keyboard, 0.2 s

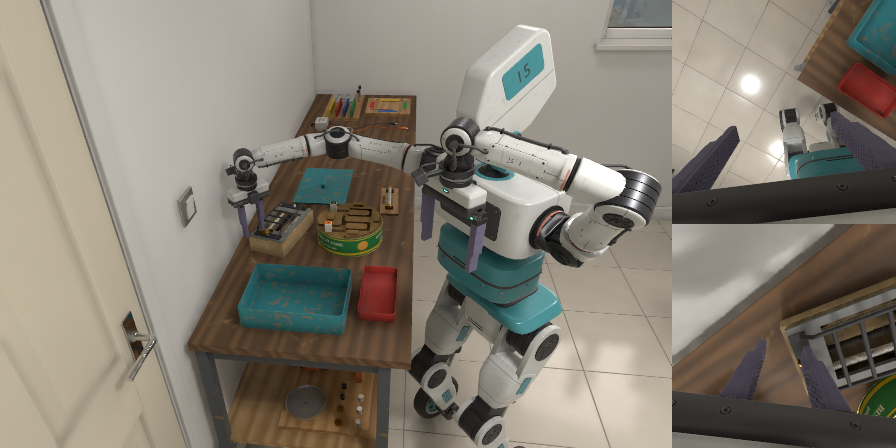R -309 929 1410, 0 100 0, 80 0 60, 49. L 219 638 870, 0 100 0, -52 0 85, 128. Base. Camera 1025, -2 54 84, 100 3 0

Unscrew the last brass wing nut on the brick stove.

R> d7 s18 x1
